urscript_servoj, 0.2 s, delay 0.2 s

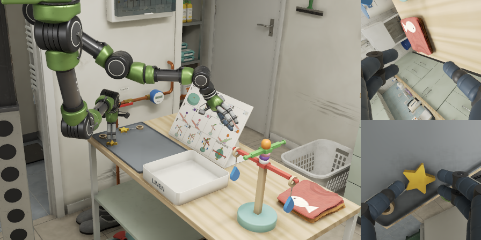R joints -56 9 84 10 -54 163, 355 212 46, 1 0 -100, -34 -94 0, 43, tips 0 -31 146, 12 30 146, -12 30 147. L joints -30 51 41 -8 -66 -57, 748 -218 236, 34 -72 -60, 28 69 -67, 60, tips 0 39 145, 12 -38 147, -12 -38 147. Torso joints 692. Base. Camera -105 -1625 964, 37 84 -40, 92 -39 3
servoj([-0.9809, 0.1600, 1.4636, 0.1791, -0.9437, 2.8378]) # right
rq_move(167) # right
set_thumb([0.000, -0.031, 0.146]) # right
set_index([0.012, 0.030, 0.146]) # right
set_middle([-0.012, 0.030, 0.147]) # right
servoj([-0.5200, 0.8820, 0.7227, -0.1335, -1.1511, -0.9949]) # left
rq_move(135) # left
set_thumb([0.000, 0.039, 0.145]) # left
set_index([0.012, -0.038, 0.147]) # left
set_middle([-0.012, -0.038, 0.147]) # left
set_torso([0.692])
set_base([0.000, 0.000, 0.0000])

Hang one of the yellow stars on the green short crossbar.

servoj([-0.9884, 0.1772, 1.4264, 0.1878, -0.9259, 2.8512]) # right
set_thumb([0.000, -0.030, 0.146]) # right
set_middle([-0.012, 0.029, 0.147]) # right
set_thumb([0.000, 0.039, 0.146]) # left
set_middle([-0.012, -0.037, 0.147]) # left
set_base([0.000, 0.000, 0.0001])
